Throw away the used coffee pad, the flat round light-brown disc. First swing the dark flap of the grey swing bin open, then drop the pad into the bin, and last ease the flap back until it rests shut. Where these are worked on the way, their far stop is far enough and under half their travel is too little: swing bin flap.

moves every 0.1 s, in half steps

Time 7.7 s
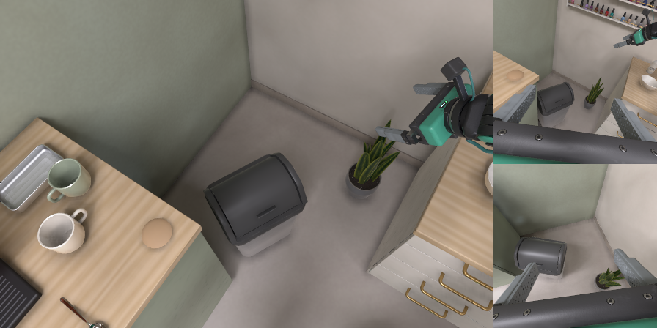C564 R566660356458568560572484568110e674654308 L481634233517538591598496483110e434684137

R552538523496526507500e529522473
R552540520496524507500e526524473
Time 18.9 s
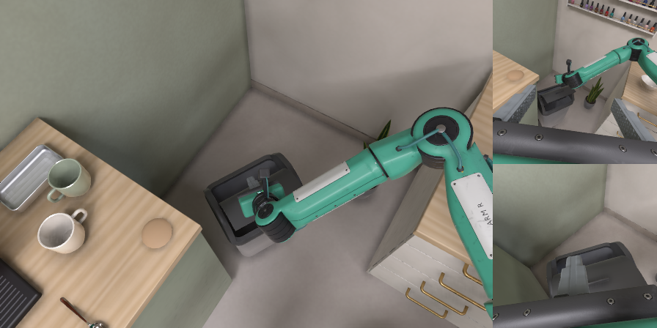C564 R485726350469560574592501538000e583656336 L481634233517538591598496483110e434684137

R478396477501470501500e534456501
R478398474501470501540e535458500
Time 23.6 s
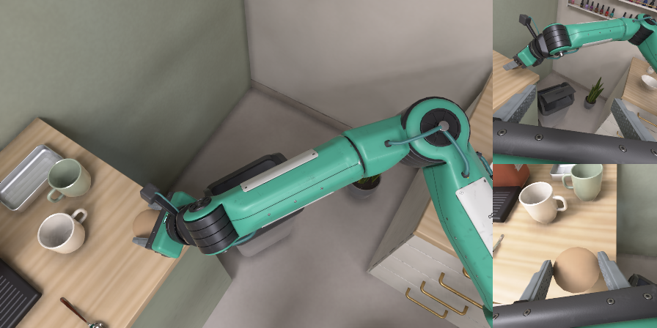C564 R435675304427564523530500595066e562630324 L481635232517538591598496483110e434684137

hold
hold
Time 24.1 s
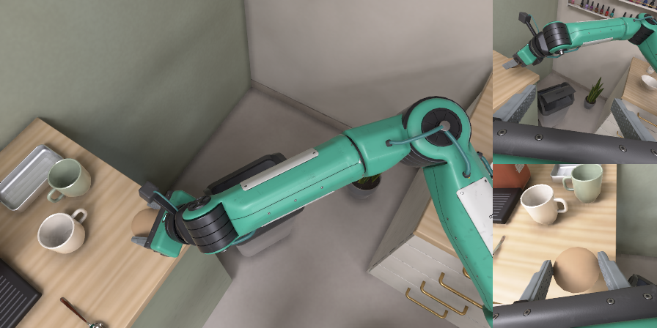C564 R435674304427564523530500595066e562629323 L481634232517538591598496483110e434684137

R518494525499506501500
R528494545500510500500
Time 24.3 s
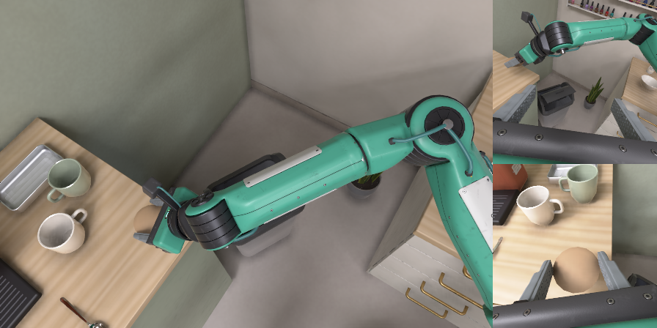C564 R436674307427564524532501595066e564630324 L481634232517538591598496483110e434684137

R541496561500512500500
R550500577499516499500e543500517
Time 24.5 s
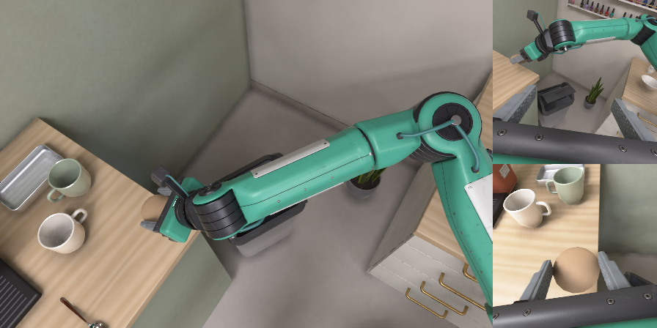C564 R440673313428564528537501593066e569630327 L481634232517538591598496483110e434684137

R554506587499522499500
R554518587499524499500
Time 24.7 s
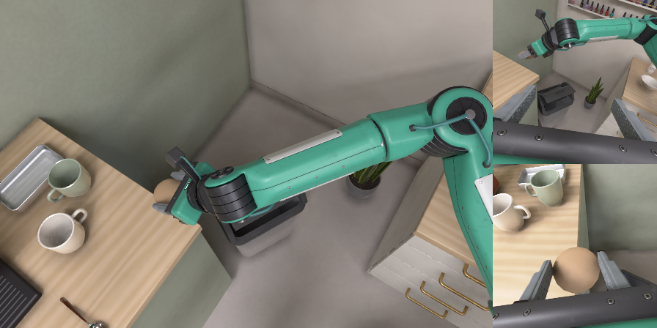C564 R446674323431564533544501590066e574630328 L481634232517538591598496483110e434684137

R553534585499526499500
R548544584499526499500e526522514
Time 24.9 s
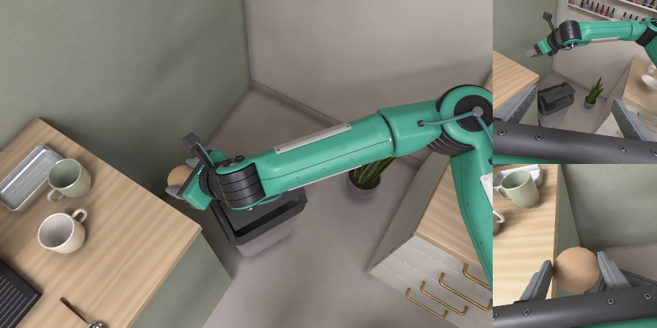C564 R450677330434565537550502587066e578633331 L481634232517538591598496483110e434684137

R547552579499526499500e519522512
R543562572500528500500e511530512
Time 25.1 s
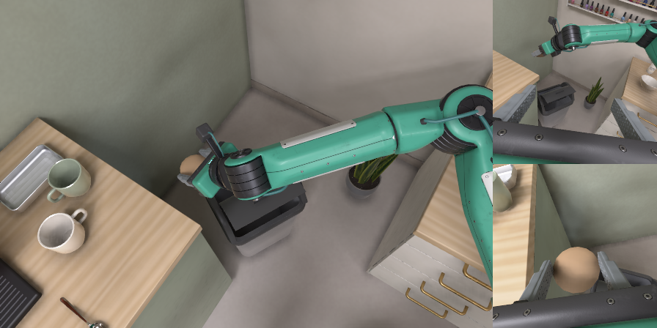C564 R456684342439566544560502580066e581635332 L481634233517538591598496483110e434684137

R539572565500526500500e504534510
R534580559500524500500e497536508 L501500499
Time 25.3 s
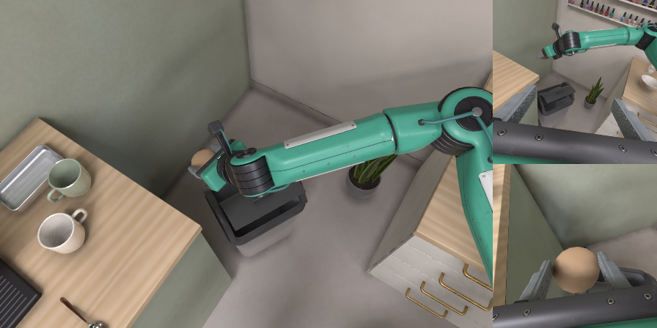C564 R460692349444566550568502573066e583639333 L481634233517538591598496483110e434684137

R531584553499524499500
R528586548499522499500
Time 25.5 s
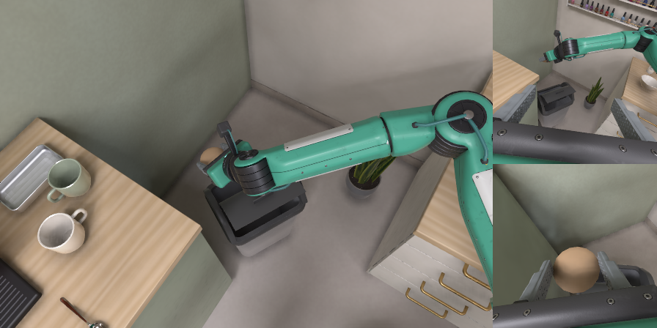C564 R464701355449566555575502567066e582643334 L481634233517538591598496483110e434684137

R525586545500522500500
R526590542500520500500e480540502
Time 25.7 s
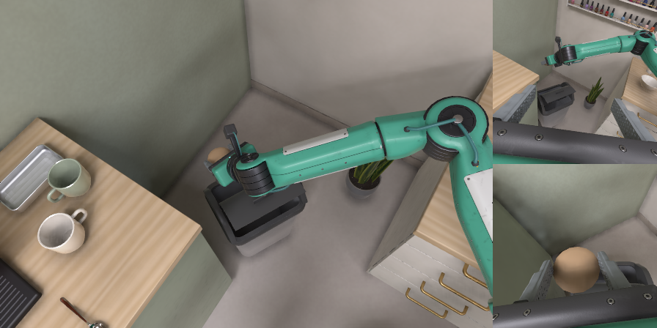C564 R466711361454567559580502560066e581648335 L481635233517538591598496483110e434684137

R523590539500518500500
R521590537501518499500
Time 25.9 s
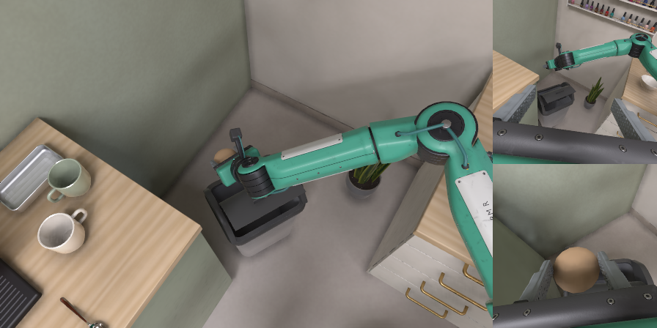C564 R468719364457567561583502556066e579652335 L481635233517538591598496483110e434684137

R522592535501518499500
R522594535500516500500e475550496
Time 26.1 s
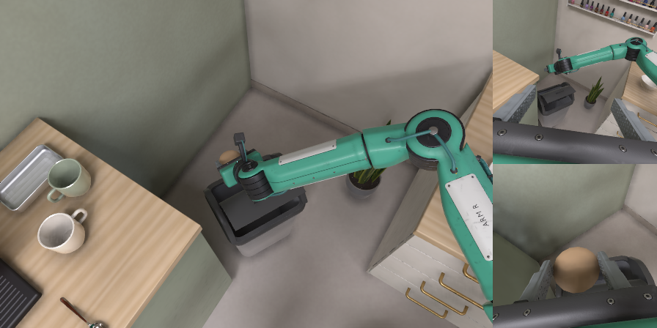C564 R471732369463567565588502548066e577658335 L481635233517538591598496483110e434684137

R522592535500514500500e470544495
R520590533500514500500
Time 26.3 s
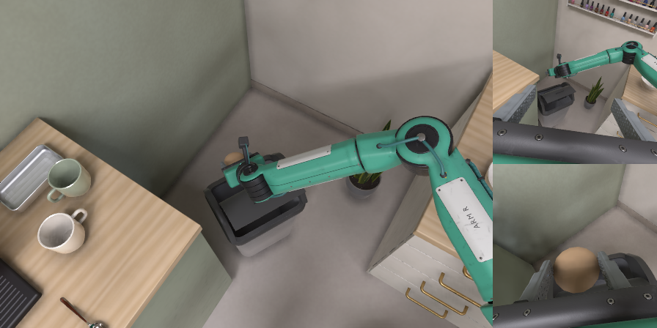C564 R473742373467567566590502543066e575662335 L481634233517538591599496483110e434684137

R520592533499514499500
R520592533500512497500
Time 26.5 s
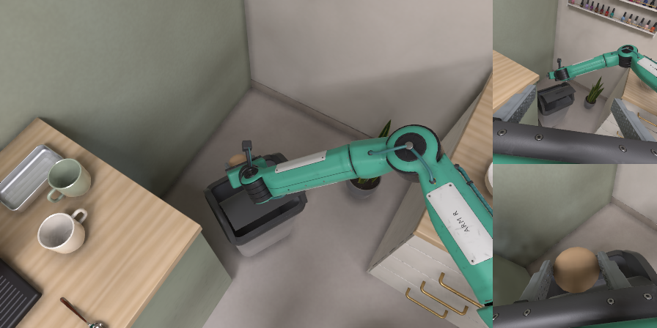C564 R475753377471568568592501538066e572669334 L481635233517538591598496483110e434684137

R522590535501510499500e469558485
R520580530500508500500e469554485
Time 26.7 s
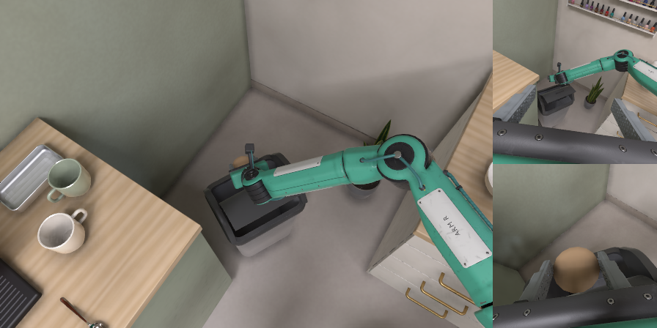C564 R477764381474568569594501535066e569675332 L481635233517538591598496483110e434684137

R518564527500508500500e476546484
R512546519
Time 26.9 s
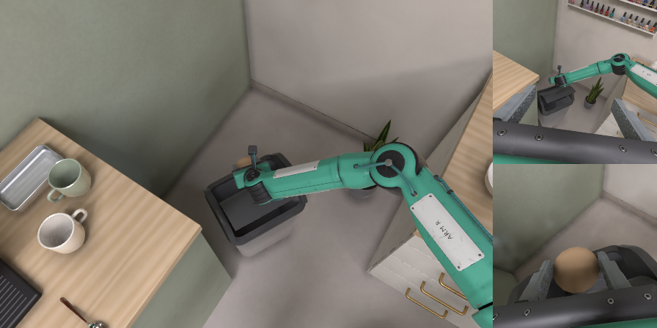C564 R479771385476568570595501532066e567680331 L481634233517538591598496483110e434684137

R510532513500502500500
R504514504500502500500
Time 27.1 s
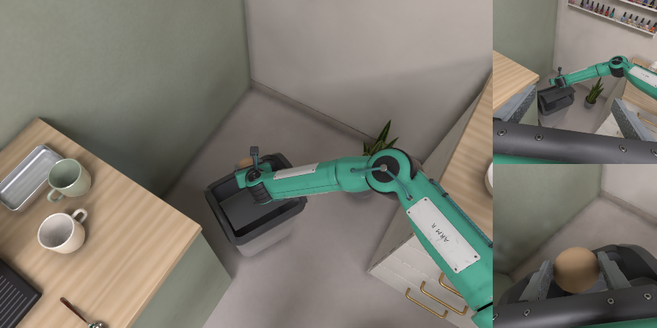C564 R480776386477568570595501531066e566683330 L481635233517538591598496483110e434684137

R503500500
hold
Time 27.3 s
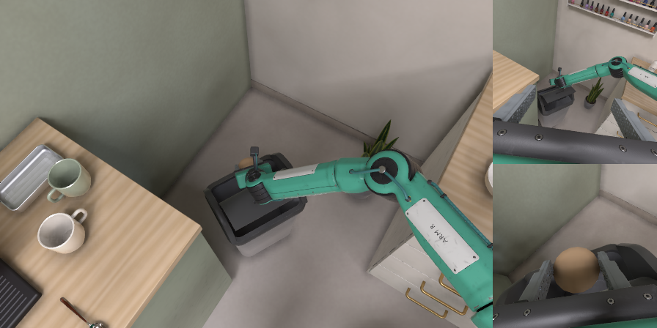C564 R480776387477568570595501530066e566683329 L481635233517538591598496483110e434684137

hold
R501498499500500500520
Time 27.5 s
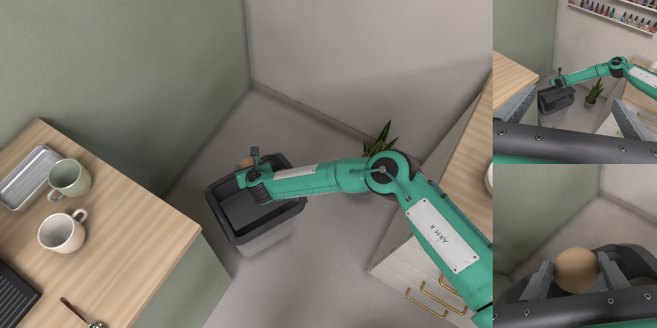C564 R480776387477568570595501530066e566683329 L481635233517538591598496483110e434684137

hold
hold
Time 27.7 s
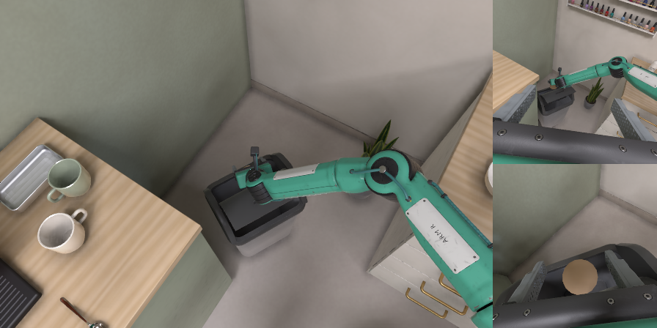C564 R480776387477568570595501530086e566683329 L481635233517538591598496483110e434684137

hold
hold
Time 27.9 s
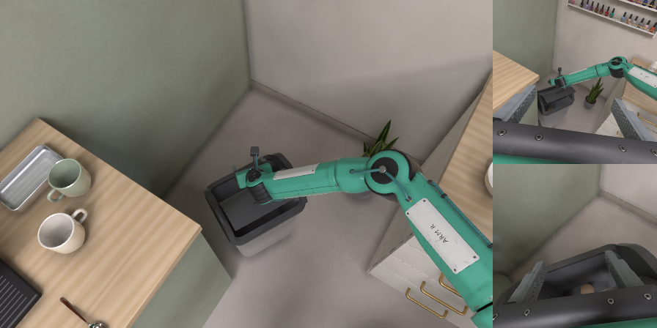C564 R480776387477568570595501530086e566683329 L481635233517538591598496483110e434684137

hold
R509488489499504499460
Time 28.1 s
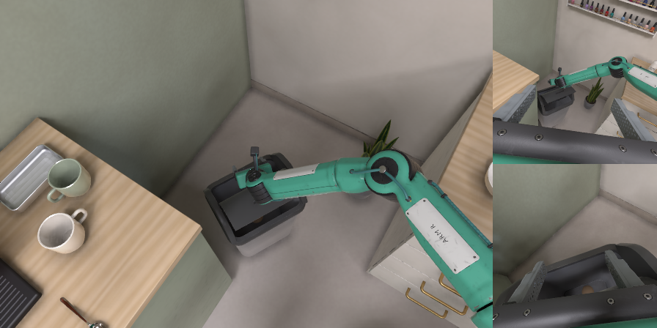C564 R480776387477568570595501530086e566683329 L481635233517538591598496483110e434684137

R519480479497510500460
R536468471497516503460
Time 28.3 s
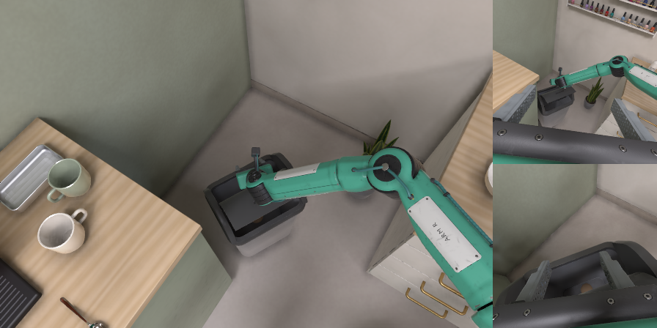C564 R481775385479569570596500528071e567681330 L481635233517538591598496483110e434684137

R555462465498522504460
R572462454503526503460e542474518
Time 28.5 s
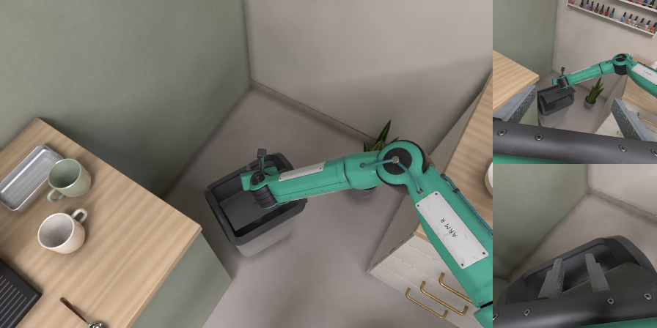C564 R488770381485569571598502519021e573678333 L481635233517538591598496483110e434684137

R581468443507528502479e538476514
R578480437507528499500e527488508
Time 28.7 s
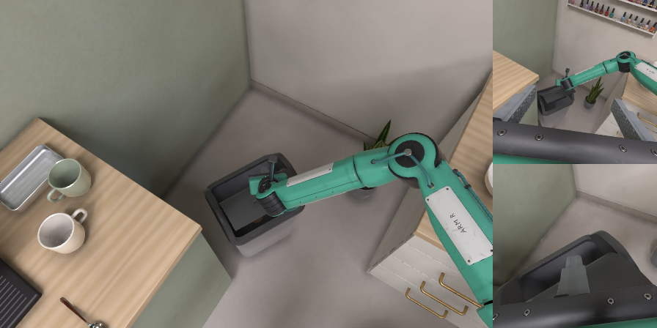C564 R496767375491567574600503509000e578675335 L481635233517538591598496483110e434684137

R571494436506526497500e521500505
R558510442504520496500e506512500
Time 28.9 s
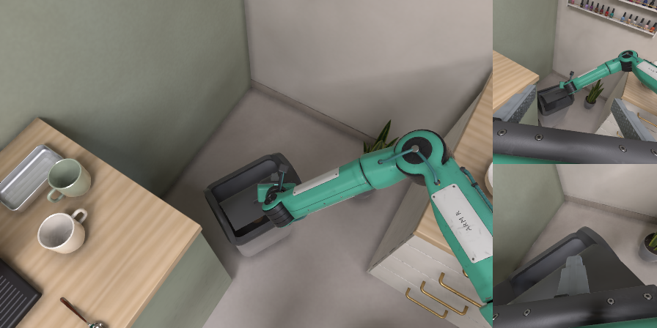C564 R504766368499566576600502500000e580675335 L481635232517538591598496483110e434684137

R544520453503516494500e497516497
R523532472502510496500e482522492
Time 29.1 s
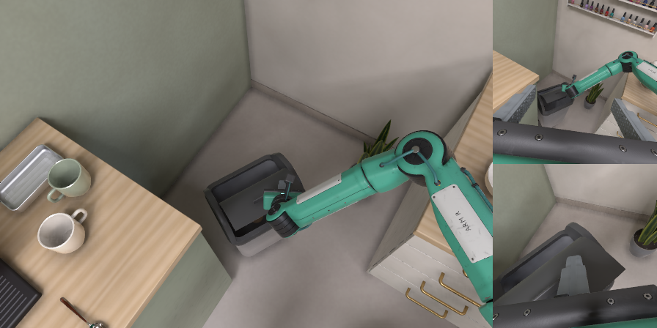C564 R509768363504565576600501494000e581676335 L481634233517538591598496483110e434684137

R510546490503504497500
R506554492504502499500
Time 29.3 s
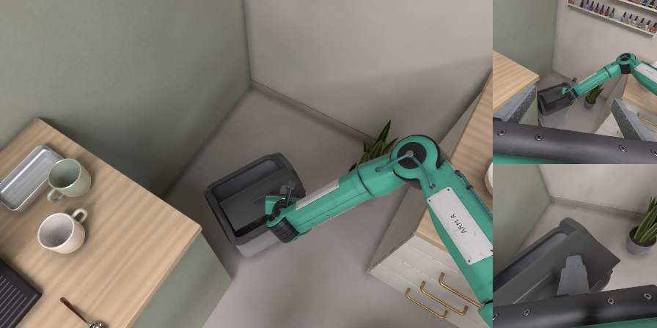C564 R510773362506564577600500492000e578679334 L481634233517538591598496483110e434684137

R509556483504500499500
R509558483506500500500
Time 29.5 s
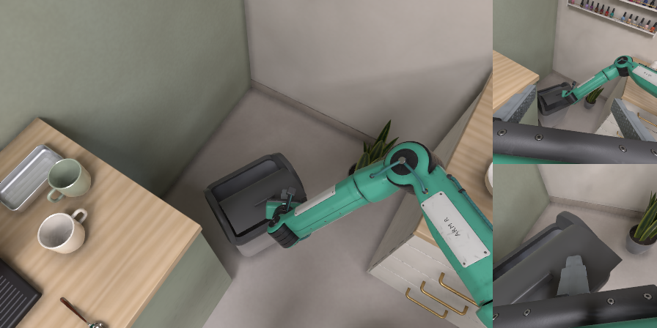C564 R511778361507563577600500492000e576684333 L481635233517538591598496483110e434684137

R510562485507500499500
R505562490507500499500e468544478
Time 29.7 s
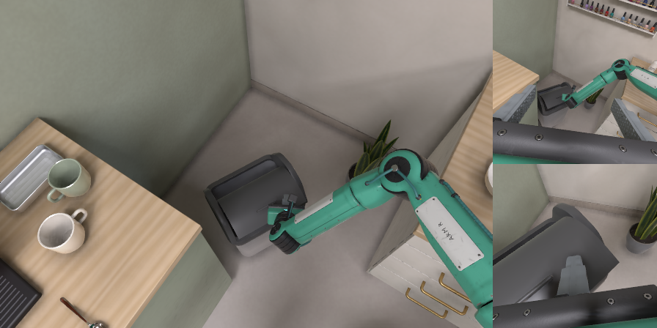C564 R512786359507560579600499492000e574689331 L481635233517538591598496483110e434684137

R500558497506500500500e468540478
R500548503506500500500
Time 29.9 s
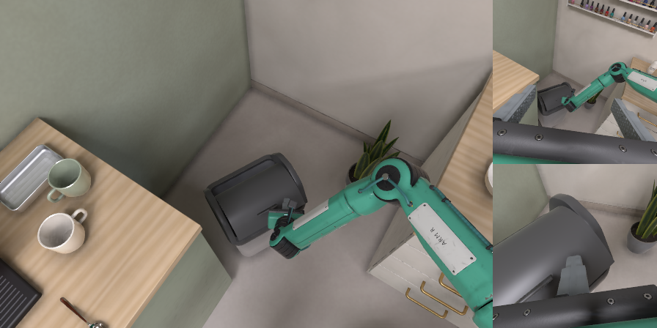C564 R512793358507558581600500491000e571693329 L481635233517538591598496483110e434684137

R498538504506500500500
R497528506
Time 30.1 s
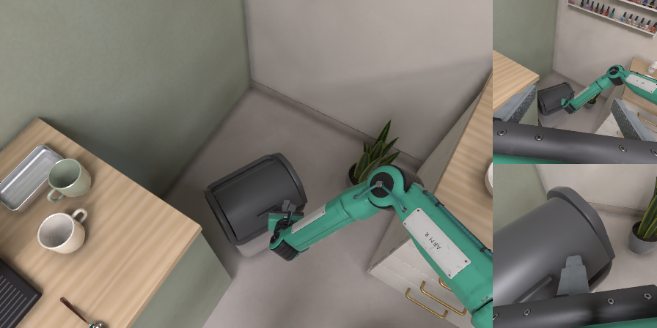C564 R512797359508557582600499491000e569697327 L481635233517538591598496483110e434684137

R497520506
R498510504
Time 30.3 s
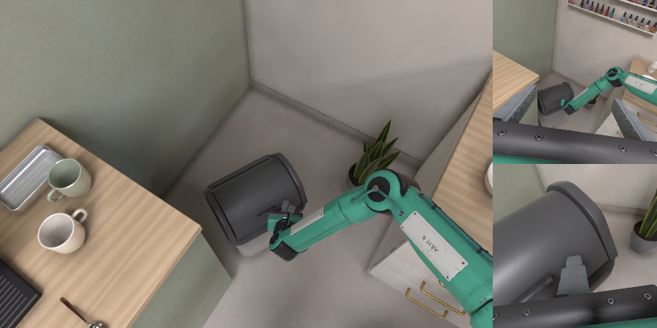C564 R512800360507556582600500491000e568699325 L481635233517538591598496483110e434684137

hold
hold
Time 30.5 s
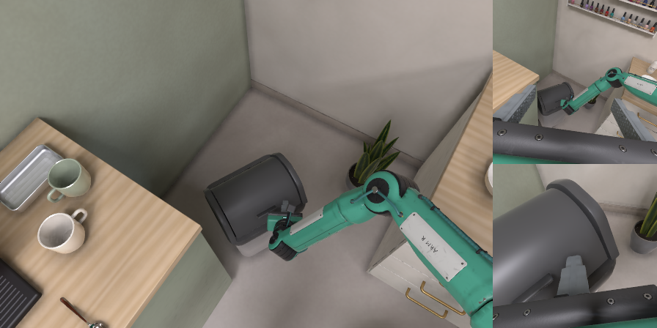C564 R511801360507556582600500491000e568699325 L481635233517538591598496483110e434684137

R506490489
R512480475
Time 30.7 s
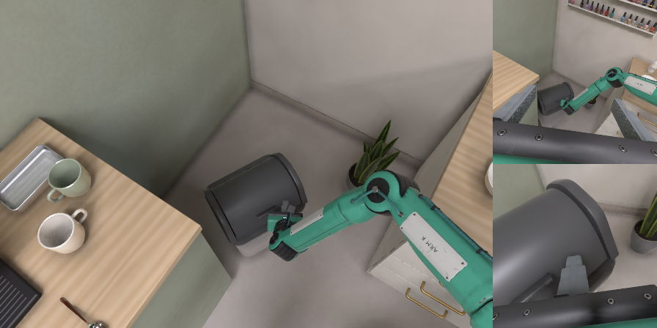C564 R512800359507557582600500491000e568699326 L481635233517538591598496483110e434684137

R519466465500498500500
R522454460499498501540
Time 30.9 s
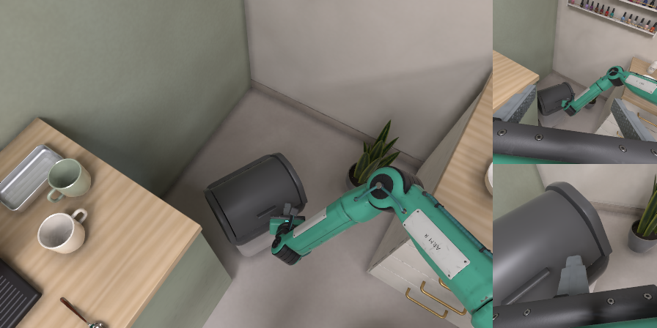C564 R514797355507557582600500492000e570696327 L481635233517538591598496483110e434684137

R524438458496500501540e523458522
R522424460494500500540
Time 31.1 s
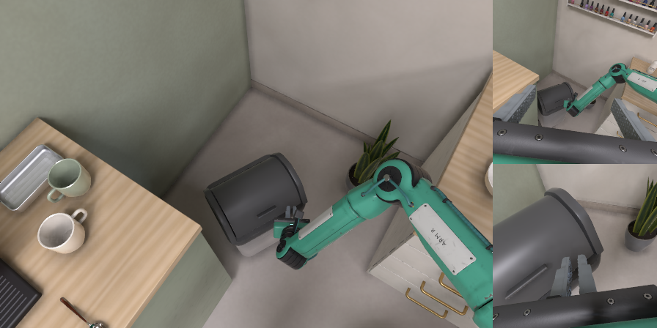C564 R516791351506558581600500493021e574692330 L481635233517538591598496483110e434684137

R520420462496500498540
R517428468497502500540
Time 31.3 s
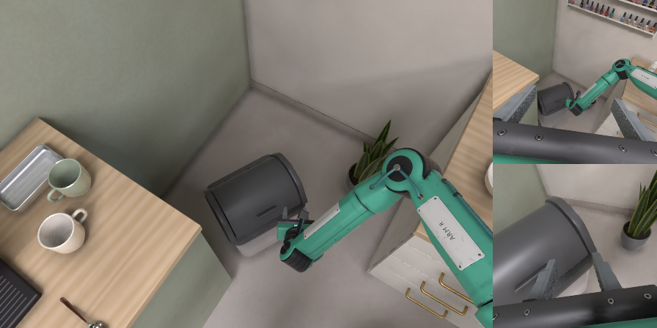C564 R518782346506559580600500493061e577686333 L481635233517538591598496483110e434684137

R512444478497502500540
R509462486497500500529
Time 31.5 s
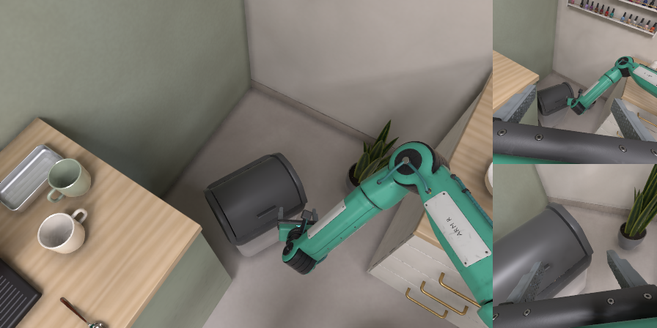C564 R520776344506560579600500492101e580683334 L481635233517538591598496483110e434684137

R506480492
hold
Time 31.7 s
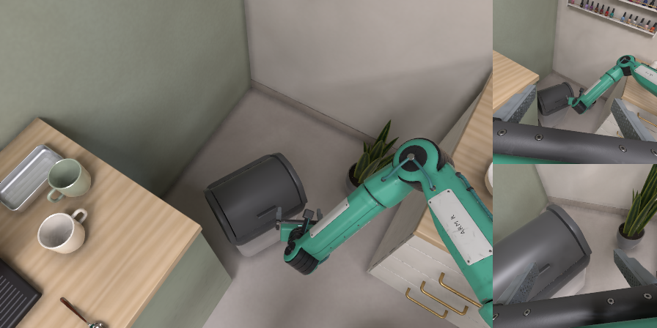C564 R520773343506561579600500493110e582682335 L481635233517538591598496483110e434684137

hold
hold
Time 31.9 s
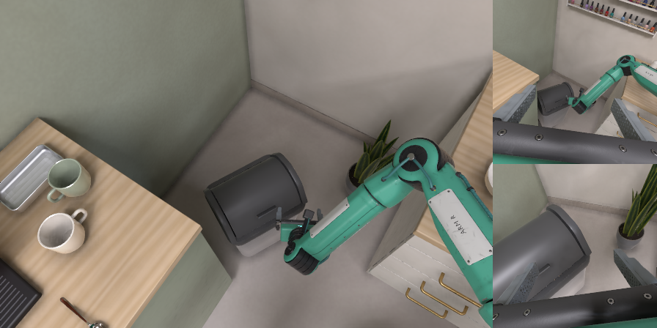C564 R520773343506561579600500493110e582682335 L481635233517538591598496483110e434684137

hold
hold
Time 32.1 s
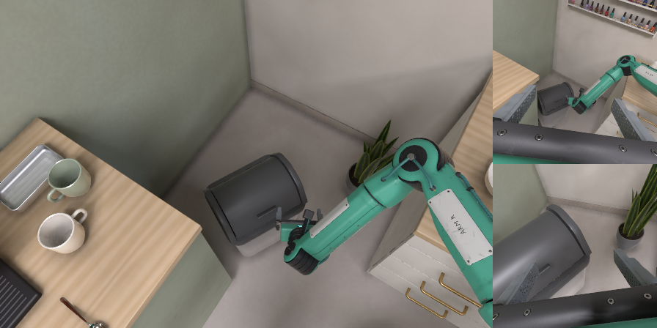C564 R520773343506561579600500493110e582682335 L481635233517538591598496483110e434684137

hold
hold
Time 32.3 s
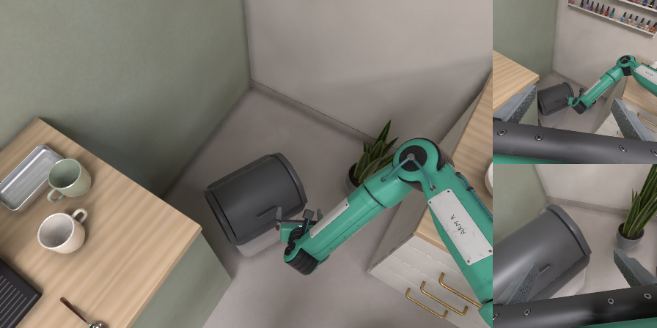C564 R520773343506561579600500493110e582682335 L481635233517538591598496483110e434684137

hold
hold
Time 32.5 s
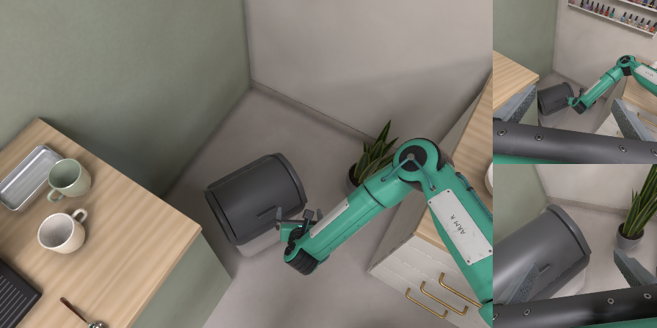C564 R520773343506561579600500493110e582682335 L481635233517538591598496483110e434684137

done
